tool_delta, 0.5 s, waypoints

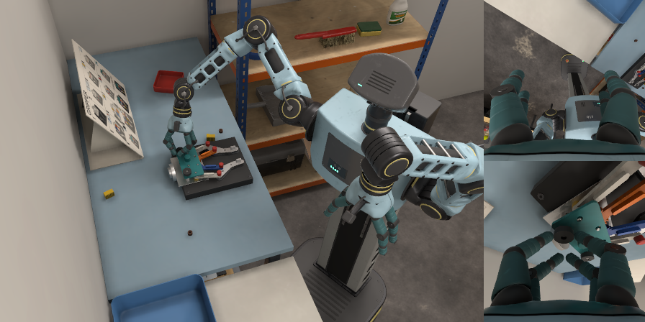R -190 1278 1131, -11 91 -41, 97 0 -25, 29, tips 18 -23 130, 19 22 131, -19 10 127, -19 -9 127. L 259 843 555, 0 100 0, -74 0 67, 112, tips 19 66 131, 19 -66 131, -19 -66 131, -19 66 131. Base. Camera 1375, 2 76 65, 100 -2 0

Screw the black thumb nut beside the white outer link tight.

R509513496442500375503t500499501i500502500m500514504r500485503 L500501500 B500500500
